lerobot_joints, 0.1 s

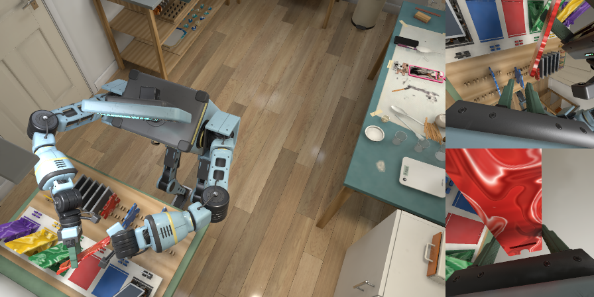R joints 149 20 -118 85 80 -32 -52, 695 -24 261, 71 41 -57, 37 47 80, 81. L joints 136 23 -91 65 130 -90 19, 572 77 271, -16 -47 -87, -41 -77 50, 24. Torso joints 395. Base. Camera 726 548 1417, -47 -21 -86, -38 92 -1
{"right_j1.pos": 148.6, "right_j2.pos": 20.3, "right_j3.pos": -118.2, "right_j4.pos": 85.5, "right_j5.pos": 79.8, "right_j6.pos": -31.5, "right_j7.pos": -51.8, "right_grip.pos": 73, "left_j1.pos": 136.2, "left_j2.pos": 23.4, "left_j3.pos": -91.0, "left_j4.pos": 64.8, "left_j5.pos": 130.1, "left_j6.pos": -89.8, "left_j7.pos": 19.1, "left_grip.pos": 22, "t1.pos": 394.9, "forward.pos": 0.0, "left.pos": 0.0, "turn_left.pos": 0.0}

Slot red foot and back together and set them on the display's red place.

{"right_j1.pos": 149.6, "right_j2.pos": 20.3, "right_j3.pos": -116.2, "right_j4.pos": 84.3, "right_j5.pos": 88.0, "right_j6.pos": -36.9, "right_j7.pos": -50.5, "right_grip.pos": 65, "left_j1.pos": 140.2, "left_j2.pos": 26.5, "left_j3.pos": -95.7, "left_j4.pos": 77.5, "left_j5.pos": 127.4, "left_j6.pos": -84.9, "left_j7.pos": 31.0, "left_grip.pos": 22, "t1.pos": 394.5, "forward.pos": -0.1, "left.pos": 0.0, "turn_left.pos": 0.0}
